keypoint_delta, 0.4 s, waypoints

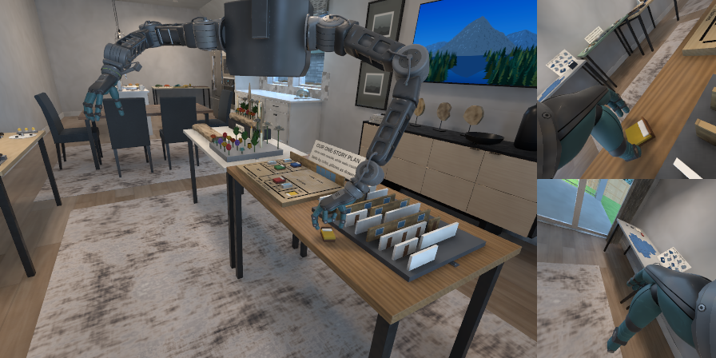R -561 160 988, 0 100 0, -27 0 -96, 96, tips 15 -12 123, 21 106 124, 4 106 125, -13 107 122. L 216 491 817, -1 100 0, 100 1 3, 66, tips 15 -6 124, 23 -87 125, 6 -87 125, -10 -40 66. Base. Camera 1366, 1 37 93, 100 -2 0

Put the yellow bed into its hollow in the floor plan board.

R500500500 L500510500495500499508501500t500494500i500506500m500505500r500500500 B500500500
